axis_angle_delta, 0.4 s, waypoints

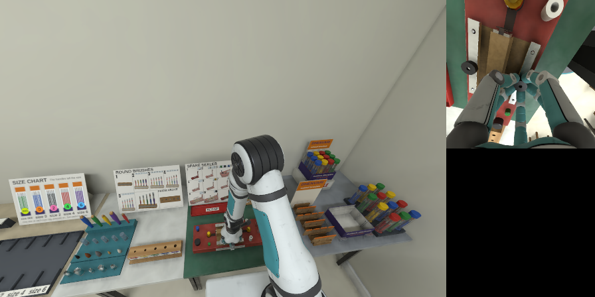R 374 98 80, 5 2 -100, -81 58 -3, 19, tips 0 -17 147, 16 -6 147, 10 14 146, -11 15 147, -17 -5 147. Base. Camera 29 178 956, 80 -9 -60, -11 -99 0

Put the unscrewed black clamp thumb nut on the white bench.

position: -0.1 0.0 2.8; gripper: 0.4; thumb: 0.0 1.0 -0.5; index: -1.4 0.5 -0.8; middle: -0.8 -1.0 -0.6; ring: 0.8 -1.2 -0.7; little: 1.4 0.4 -0.8
base: 0.0 0.0 0.0
